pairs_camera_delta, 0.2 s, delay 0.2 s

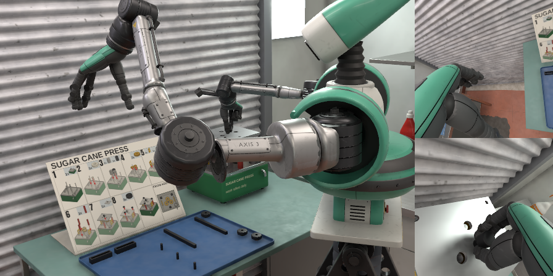R 80 -35 1953, 6 94 33, 20 -34 92, 7, tips 15 31 123, 24 56 126, 6 52 125, -10 43 56, -22 42 51. L -224 -76 1116, 4 96 26, 94 5 -33, 96, tips 15 12 123, 21 -106 124, 4 -106 125, -13 -107 122, -28 -104 102. Base. Camera 739, -4 -96 -26

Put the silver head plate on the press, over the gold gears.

R: position x=+1 y=+6 z=-1 rotation rx=-0.5 ry=+0.0 rz=+0.1 grip=-7 thumb thumb_x=+3 thumb_y=+16 thumb_z=-5 index index_x=-3 index_y=-14 index_z=-5 middle middle_x=+0 middle_y=-5 middle_z=-2 ring ring_x=+0 ring_y=+0 ring_z=+0 little little_x=+0 little_y=+0 little_z=+0 | L: position x=+0 y=+0 z=-1 rotation rx=+0.1 ry=+0.0 rz=+0.0 | base forward=+0 left=+0 turn_left=+0.0
